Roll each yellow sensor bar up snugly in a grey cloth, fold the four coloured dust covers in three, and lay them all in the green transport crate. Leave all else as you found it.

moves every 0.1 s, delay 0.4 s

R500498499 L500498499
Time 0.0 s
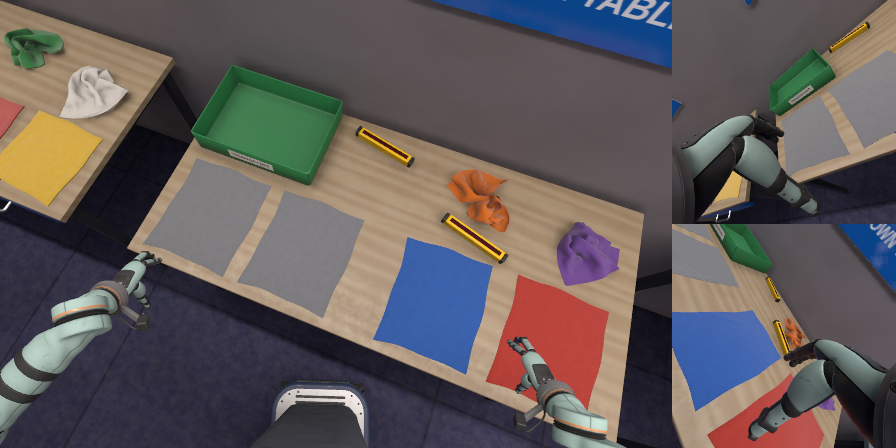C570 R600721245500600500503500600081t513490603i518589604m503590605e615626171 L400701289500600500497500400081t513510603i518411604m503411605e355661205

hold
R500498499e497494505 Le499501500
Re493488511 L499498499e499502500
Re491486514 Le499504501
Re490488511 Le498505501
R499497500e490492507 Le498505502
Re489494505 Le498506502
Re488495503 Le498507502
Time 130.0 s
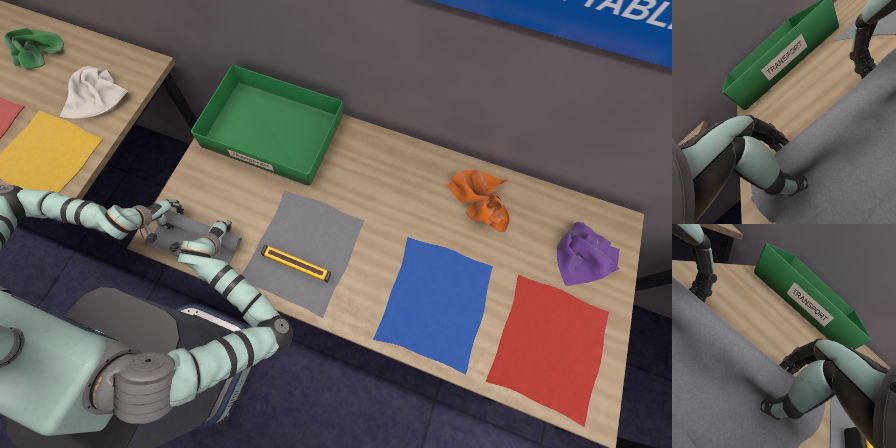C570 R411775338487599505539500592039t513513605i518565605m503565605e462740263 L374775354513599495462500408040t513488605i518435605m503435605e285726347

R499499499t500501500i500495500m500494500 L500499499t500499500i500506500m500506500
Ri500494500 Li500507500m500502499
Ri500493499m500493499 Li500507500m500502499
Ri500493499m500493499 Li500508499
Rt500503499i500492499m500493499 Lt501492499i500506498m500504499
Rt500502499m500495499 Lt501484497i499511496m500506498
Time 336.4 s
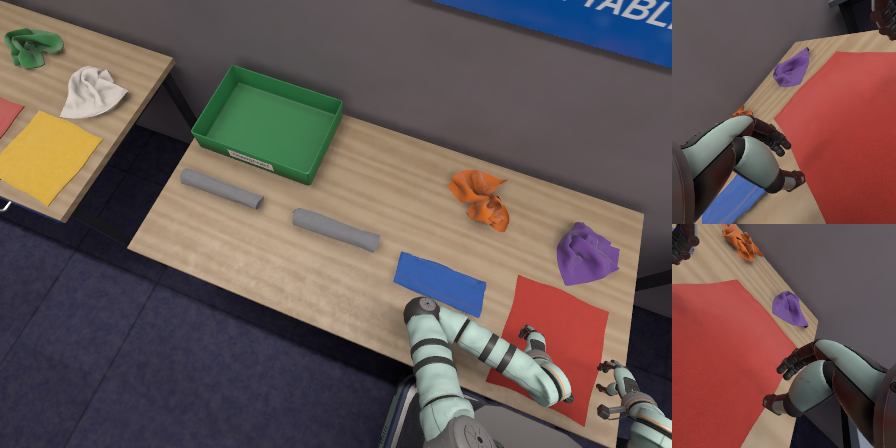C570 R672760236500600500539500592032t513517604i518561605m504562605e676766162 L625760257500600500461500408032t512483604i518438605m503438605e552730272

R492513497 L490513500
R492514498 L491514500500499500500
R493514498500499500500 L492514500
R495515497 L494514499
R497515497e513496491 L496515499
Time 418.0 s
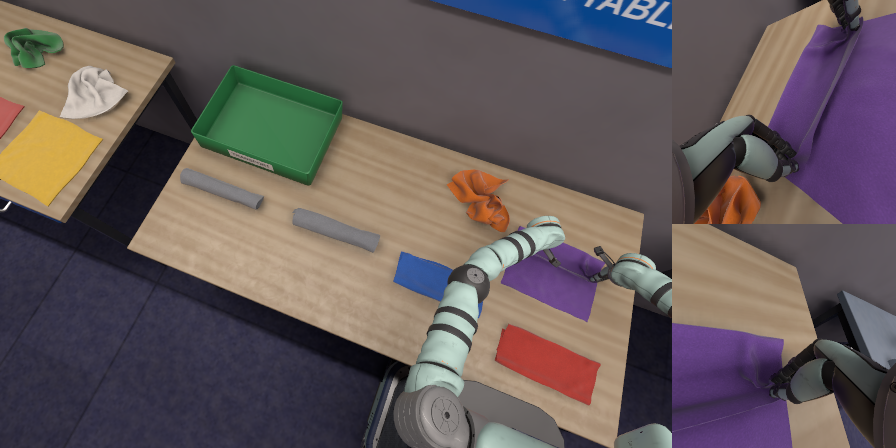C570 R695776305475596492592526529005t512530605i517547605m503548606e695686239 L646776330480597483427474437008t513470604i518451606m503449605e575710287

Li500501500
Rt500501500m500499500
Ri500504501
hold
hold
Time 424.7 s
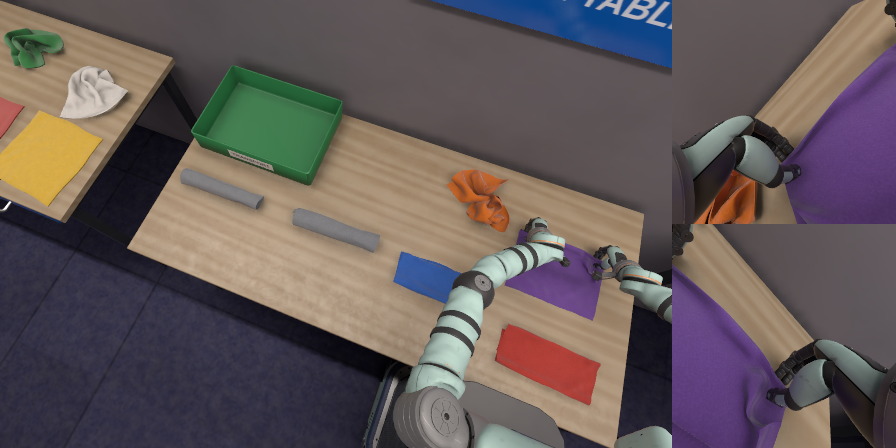C570 R700777318502600505538494592013t512527605i518553605m503552606e700691235 L652777339502600505462506408012t513474604i518448606m503450606e577712284

R500502499t500508499i500493499m500494499 L498503500t500495500i500507499m500506500
Rt500503499i500493499m500494499 Lt500494500i500507498m500506500
Rm500493499 Lt501494498i499506498m500503498
Rt500506499i499497499m500497499 Lt501486496i498510496m501506497
R500502499t501514496i499494497m501497497 L498504499t502480492i497514494m501508495
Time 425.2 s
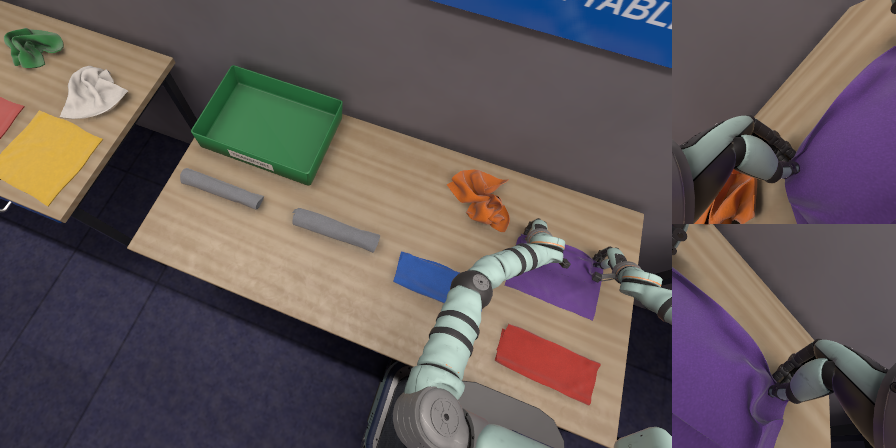C570 R700777317502600505538494592002t513532605i518547606m503545606e700691234 L652777339502600505462506408002t512470605i518455606m503457606e577712284

Rt502521493i498490496m501495496 Lt502478492i498515494
R500502499t502524491i499487495m501493496
hold
R500500499 L497502500
R500496499t502523492m501491496 L497498499
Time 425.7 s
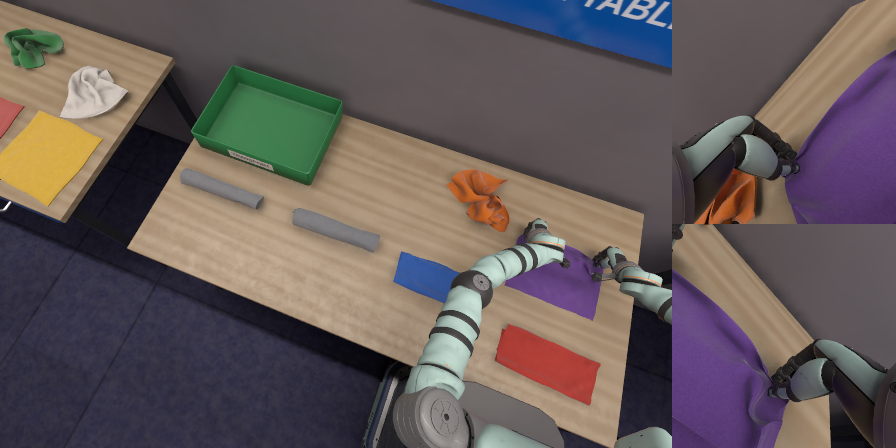C570 R700777317502600505538494592000t513532606i518544606m503543606e700691234 L652777339502600505462506408000t512469605i519457606m503459606e577712284

R499490498500501500500 L497491499501500500500
R499483496501501500500i495491496 L496483497
R498477494503501499500 L496477494503501499500
R496476491504500498500m499489495 L495476491504501498500
R495478489504500498500i497489495 L494477488504500498500
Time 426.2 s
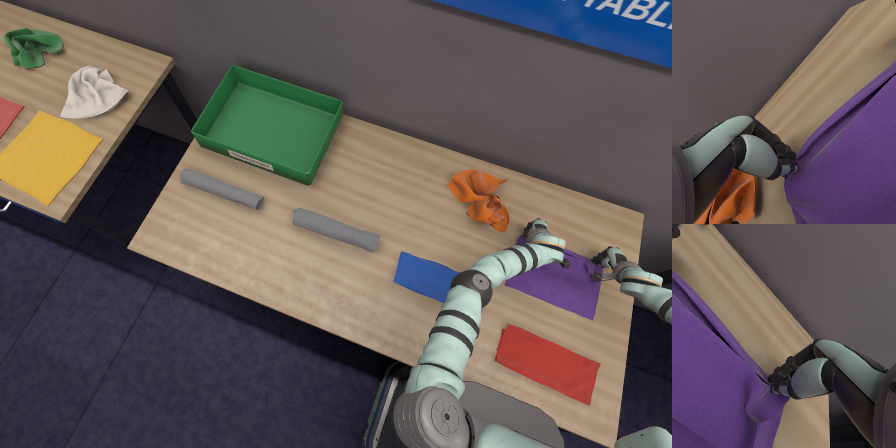C570 R700777317502600505538494592000t512535605i522541605m504544606e701690234 L652777339502600505462506408000t511469605i517457606m502459606e577712285

R495480489504500498500 L493480487504500498500
R495482487504500498500t504520492 L493482487504500498500
R494484485504500499500t503520492 L493484485504500499500e488494506
R493486484504500499500e508493489 L492486483504500499500e489494505
R494490485503500499500 L493489485503500499500
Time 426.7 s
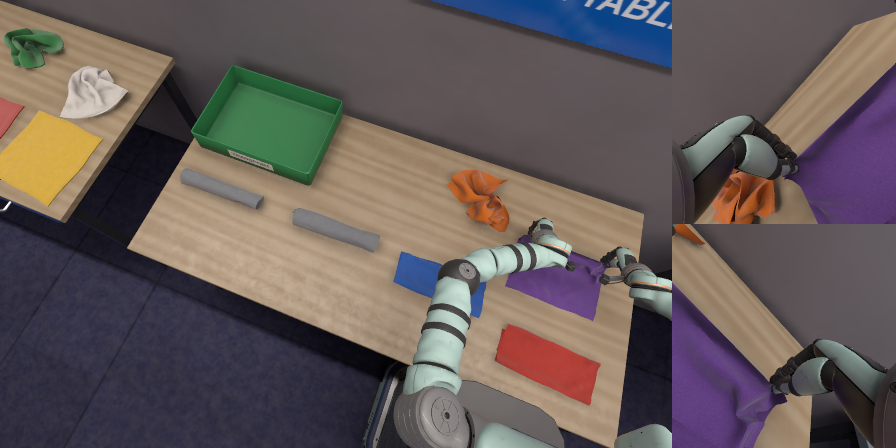C570 R699766314505599511538488592000t511536605i519542605m502544607e706683229 L650767336505599511462512408000t511469605i517457606m502459606e568708290

R495493489502500499500 L495492490502500499500
L497496495
R498498499
hold
hold
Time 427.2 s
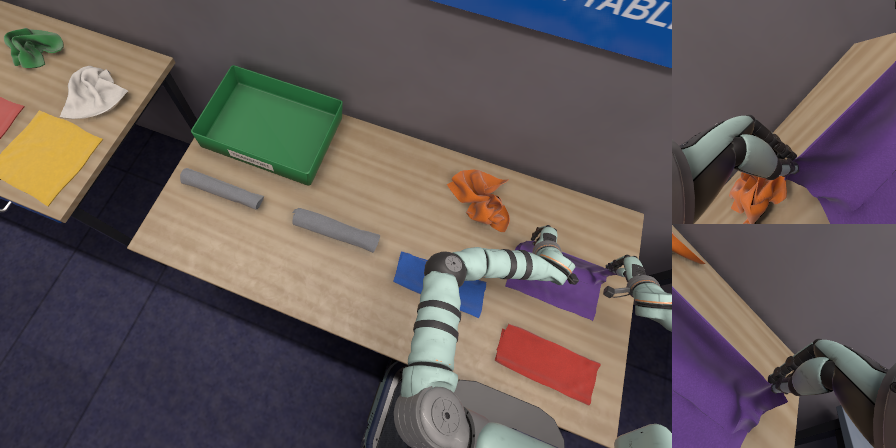C570 R696758307508598519538480590000t511537605i522540605m502544607e712679221 L647758328508598519462521410000t511469605i517457606m502459606e560706294

R497493495 L496494495
R495488490502500499500 L494488490501500500500
R492487485503500498500 L492486485503499499500
R490489481504499498500 L490488480504499498500
R490496478505499498500 L489495477505500498500
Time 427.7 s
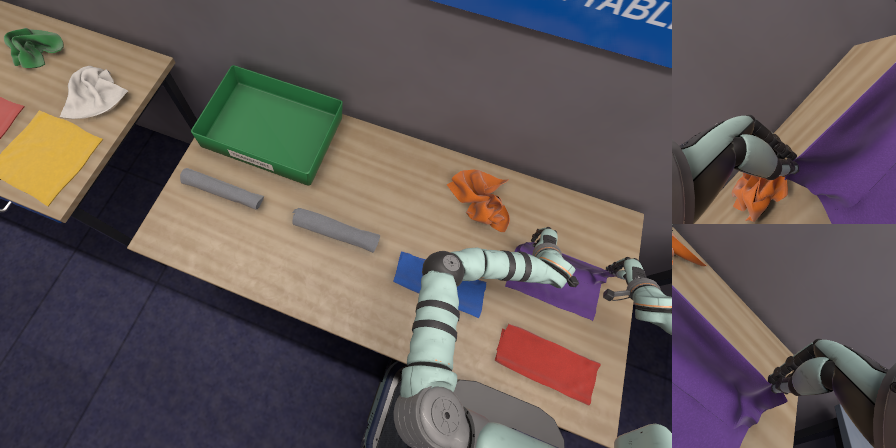C570 R696758306508598519538480590000t511537605i522540605m502544607e712678220 L647758327508598519462521410000t511469605i517457606m502459606e559705294

R490503476505500498500e506507491 L490503476505500499500e493508500
R490508476505500498500 L490508476505500498500e495510498
R490511477506500498500 L490511477506500498500e495515496
R490514478506500497500 L490514478507500498500e496518495
R491516479506500497500 L491517479506500497500e497520494
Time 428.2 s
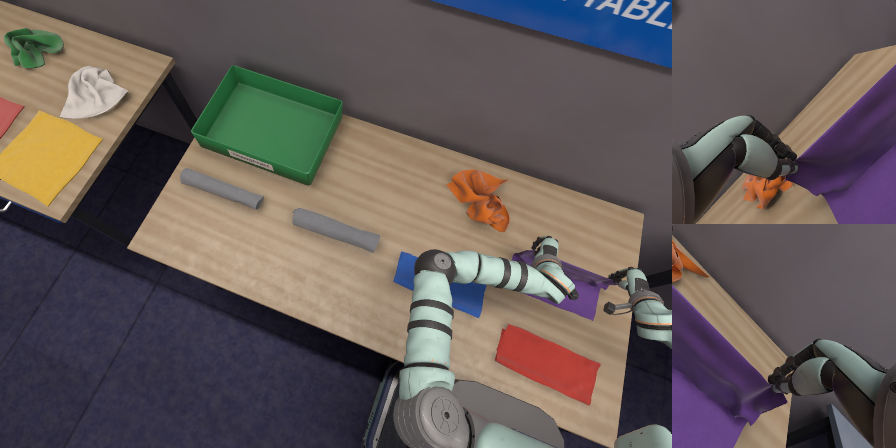C570 R692753298510596525536473589000t511537605i522540605m502544607e716678214 L643753319511596525463527411000t511469605i517457606m502459606e555706295

R492517481507500497500 L492518482506500497500e498520493
R492519483507500498500 L492519483506500498500e499520492
R493522485505500498500 L493521485506500498500e500519491
R494521487505500498500 L494521486505500498500e500517491
R495518490504500498500 L495517490504500498500e501514493
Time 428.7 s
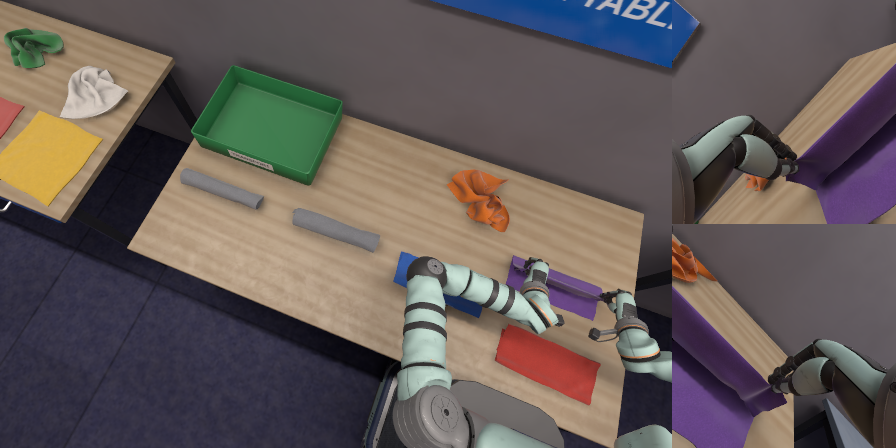C570 R687760286515592536535461585000t511537605i522540605m502543607e719686210 L638760307515592536465539415000t511469605i517457606m502459606e552715293

R497513493 L496513494e501510495
R498506496501500500500 L498507496501500500500e501505497
hold
hold
hold
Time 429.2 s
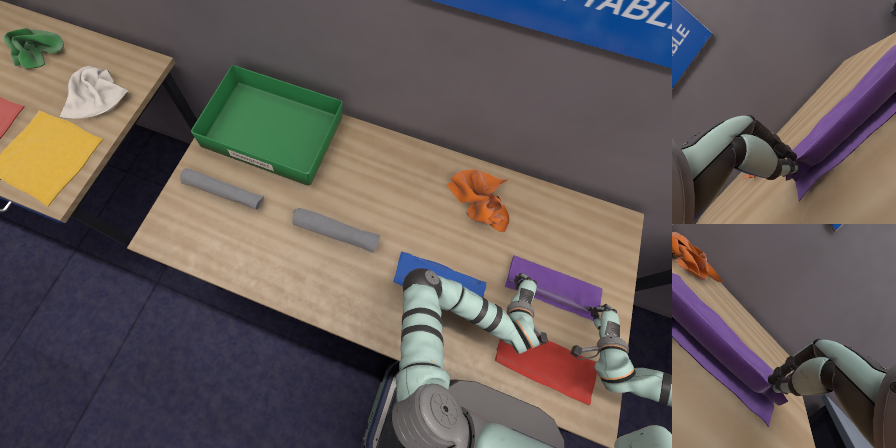C570 R684772279519587545533451581000t511537605i522540605m502543607e718701209 L635772300519587546467549420000t511469605i517457606m502459606e552726288

hold
hold
L498499501
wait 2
L499498500
hold
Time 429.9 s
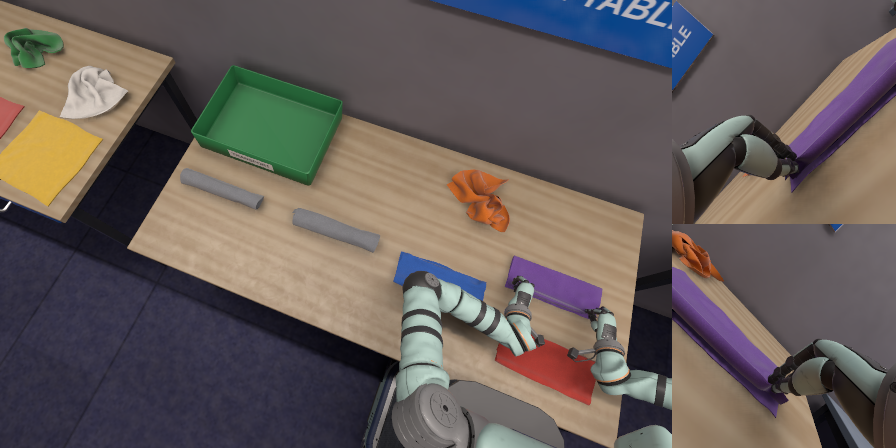C570 R684773278519587546533451580000t511537605i522540605m502543607e718701209 L635774299519587546467550420000t511469605i517457606m502459606e552726287

Ri495491496 Lt503479492
R499499499t502511496i496496498m502496497 L499499499t503487495i500507497m502502498
R498499499501500499500t502495499i497507500m501507498 L499499498500500499500t502500498i501494500m501491500
R498499498t502487500i498516501m501512500 Lt501510499i501487501m501485500
Rt502482499i499517500m501514498 L498498498t501511499i500483499m501487499
R499499499t502484500i498515500m501511500 Lt500511500i500486499m501488499
Rt500492499i499506499m501505499 Lt500505500i500493499m500494499
Rt500497500i499502500 Li500498500m500497500
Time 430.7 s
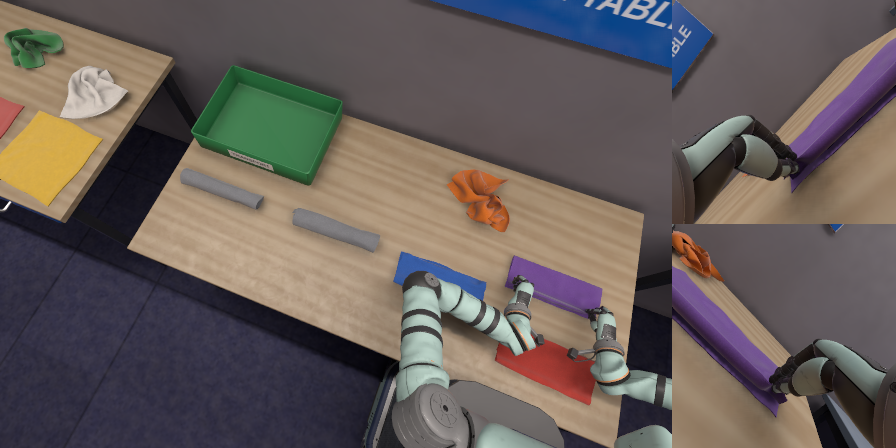C570 R683773278519587546533450580000t511537605i520542605m502545606e718702209 L635774299519587546467550420000t512469605i517457606m503457606e552726287

hold
R499498499
hold
hold
hold
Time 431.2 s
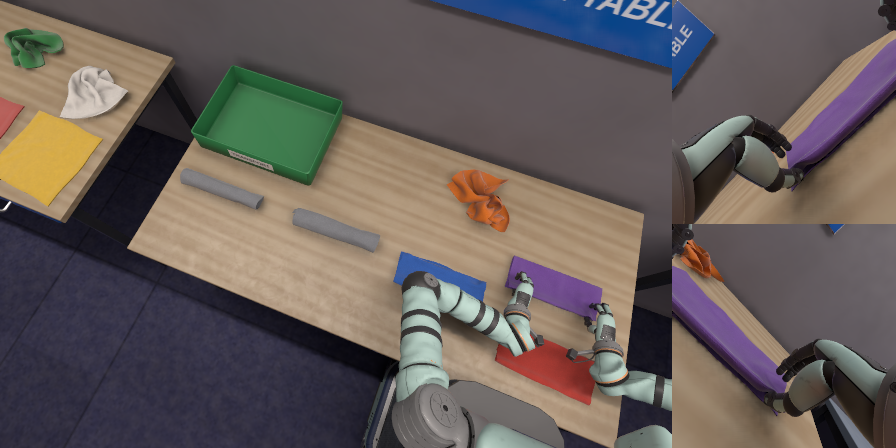C570 R683774278519586546533450580027t513519604i517559605m504559605e718702209 L635774299519587546467550420027t513480604i518441605m503441605e551726287

hold
R497494495499500500500 L497494494
R495488490497500501500 L496489489499500501500
R495481490495500502500 L495483489496500502500
R496476492494500502500 L496476492494500503500e497491505
R497471495492500503500 L497472495492500503500e499487507
R498470498491500504500 L498470498491500504500e500487507
R498474499492500503500 L499474499492500504500e501488506
R499479500493500502500 L499479500494500502500
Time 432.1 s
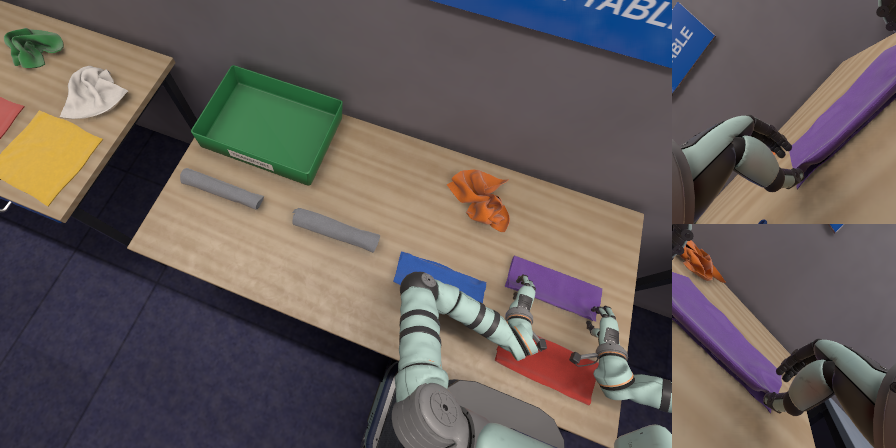C570 R682768274517589542534455582027t513519604i517559605m504559605e720696206 L633768295517589542466546418027t513480604i518441605m503441605e550725288

R499488500 L499488500496500501500
hold
R499498499
hold
L499498499 B500501500
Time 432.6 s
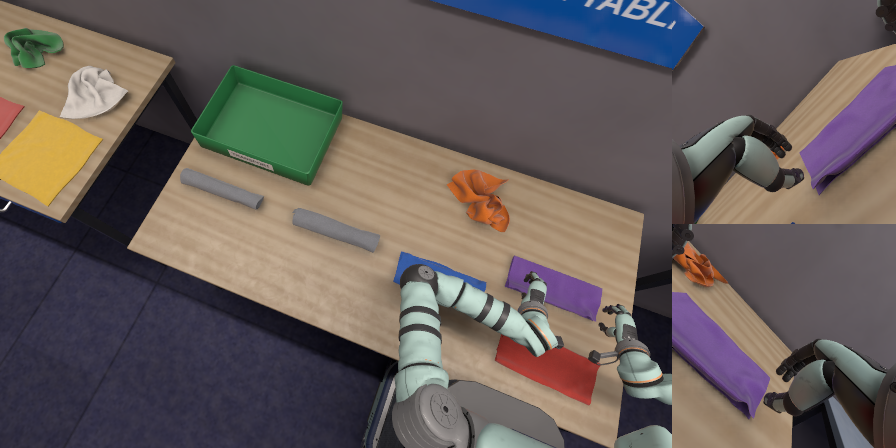C570 R681755273512595529536469588027t513519604i517559605m504559605e721683204 L633755294513595529464532413027t513480604i518441605m503441605e549720291

B500509499
B500524498
B500538497
B499547497
B499549497
B500544497
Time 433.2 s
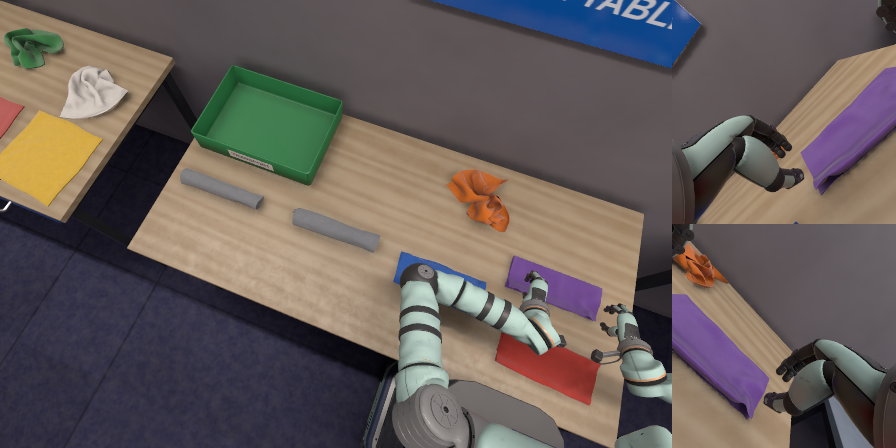C570 R680756274512595529537469588027t513519604i517559605m504559605e717683206 L631755294511595529463531412027t513480604i518441605m503441605e545720293

R504500497500500501500 B500533498
B499517499
hold
hold
hold
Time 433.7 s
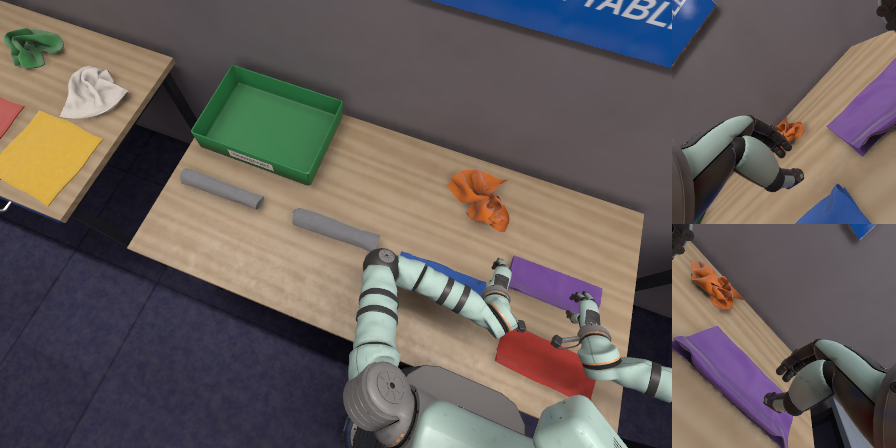C570 R657755282514595528537469588027t513519604i517559605m504559605e698683212 L609755303513595528463531413027t513480604i518441605m503441605e527720301

hold
hold
hold
hold
hold
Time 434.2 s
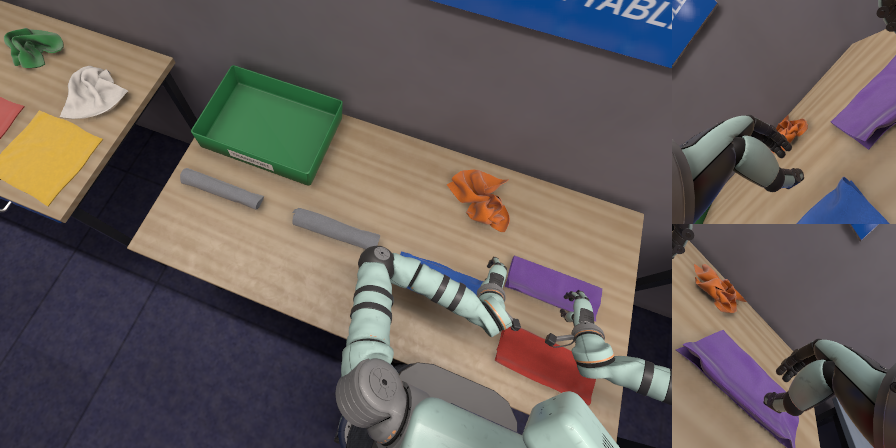C570 R656755282512595528538469587027t513519604i517559605m504559605e694683213 L608755304512595529462531413027t513480604i518441605m503441605e524720302

R497498505499500501500t500498500i500501500m500502500 L497498505499500501500t500502500i500498500m500498500
R491497514497500501500 L493497513497500501500
R486495522495500501500 L489496521495500501500
R483494528495500502500 L485495527494500502500
R483494530494499503500 L485494529494499503500
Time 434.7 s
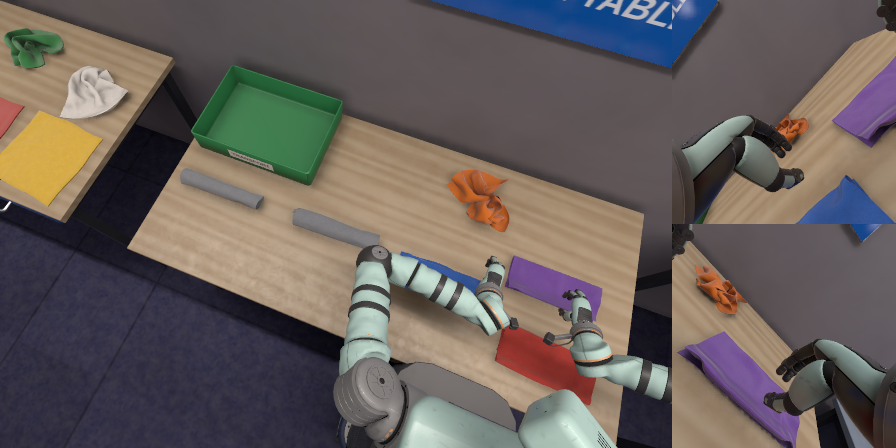C570 R655755283512595528537469587027t513519604i517559605m504559605e694683213 L607755304512595528462531413027t513480604i518441605m503441605e524720302

R483494530494499503500e483492528 L486495528494499503500
R484494529494500503500e481492528 L486494528494500503500
R484494529494500503500e481495526 L486494529494500502500
R483494529495499502500e480497525 L486495529494500502500
R484495528495499502500e480498523 L486495527494500503500
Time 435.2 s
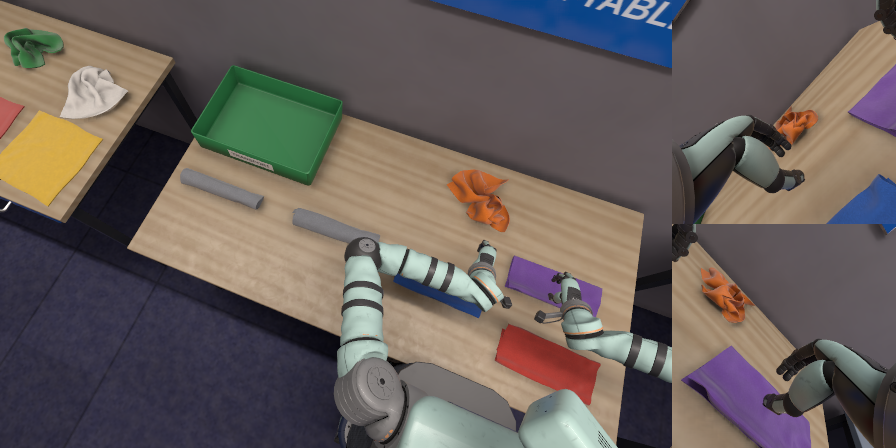C570 R648754297508598518538480590030t513518604i517560605m504561605e687680228 L601754318508598519462520410030t513482604i518439605m503439605e514712306

R487495523496500502500 L489495522496499502500
R490496516497500502500 L492496515497499501500
R495497507 L496497507
hold
L500498499
